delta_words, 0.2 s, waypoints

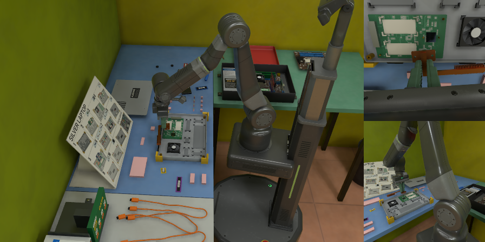R -79 1085 1257, 1 100 1, 3 1 -100, 8. Base. Camera 1151, 0 65 76, 100 0 0

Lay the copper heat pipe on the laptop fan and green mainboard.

R right 25 down 5 near 15 cw 5 close 8 B500500500
